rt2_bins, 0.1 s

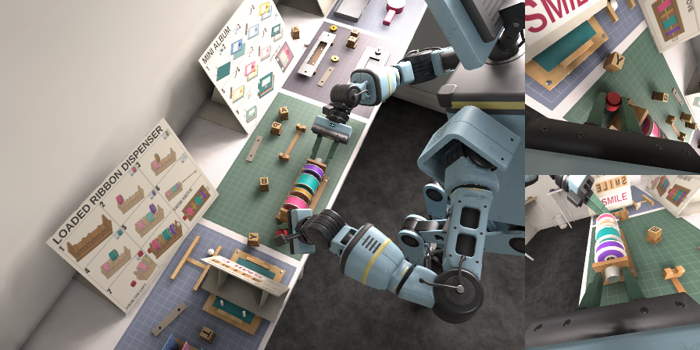R 440 293 53, -13 87 -47, 99 15 -1, 34. L 399 560 53, 57 -3 -82, 56 -71 42, 25. Base. Camera 104 1071 1235, 32 -45 -84, -83 -56 -1

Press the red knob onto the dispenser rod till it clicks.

0 128 127 129 128 128 128 254 127 128 128 139 122 121 255 128 128 128
